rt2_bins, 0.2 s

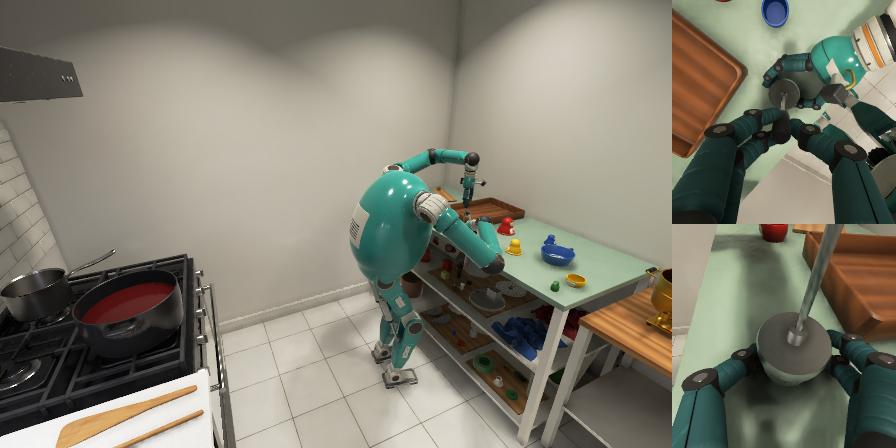R 411 67 23, 9 84 -53, 99 -3 13, 54, tips 0 -28 145, 12 48 147, -12 39 147. L 419 67 178, 0 0 -100, -74 -67 0, 2, tips 0 12 144, 12 -11 146, -12 -4 145. Base. Camera -602 -1354 795, 19 89 -40, 97 -22 -4

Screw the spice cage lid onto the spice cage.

0 128 128 128 128 128 128 176 128 128 128 128 128 128 128 128 128 128 128 128 128 128 121 255 128 128 128 128 128 128 128 128 128 128 128 128
